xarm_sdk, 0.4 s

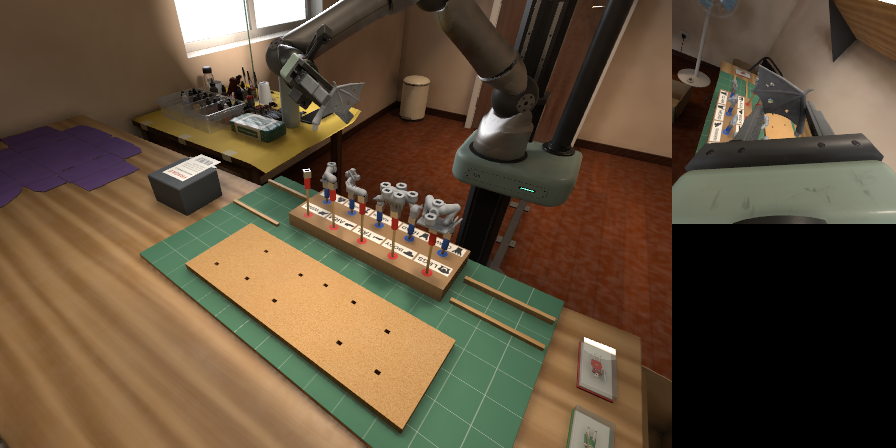R 604 -211 273, 43 89 -17, 72 -22 65, 59. Base. Camera 1122 138 491, -66 -44 -61, -56 83 0
arm.set_servo_cartesian([604.1, -211.0, 272.6, 104.9, -47.5, 143.0])
arm.set_gripper_position(458)
base.move(0.0, 0.0, 0.0)

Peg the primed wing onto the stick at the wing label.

arm.set_servo_cartesian([603.8, -237.7, 232.3, 97.9, -57.7, 142.2])
arm.set_gripper_position(439)
base.move(-0.1, 0.0, 0.0)
